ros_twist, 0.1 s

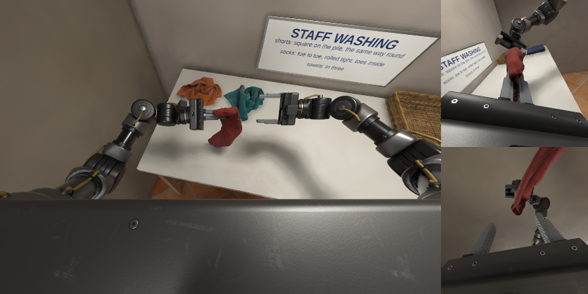R 510 -145 340, 0 100 0, -70 0 -71, 75. L 506 -9 312, 0 -100 0, -88 0 -48, 6. Base. Head 0 63. Camera 113 0 818, 45 0 -89, 0 -100 0

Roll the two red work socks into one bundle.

right_twist: {linear: {x: -0.004, y: 0.034, z: -0.026}, angular: {x: 0.00, y: 0.00, z: 0.00}}
right_gripper: {position: 0.075}
left_twist: {linear: {x: 0.001, y: -0.003, z: -0.001}, angular: {x: 0.00, y: -0.13, z: 0.02}}
left_gripper: {position: 0.006}
cmd_vel: {linear: {x: 0.000, y: 0.000}, angular: {z: 0.00}}
head: {pan: 0.00, tilt: 0.00}
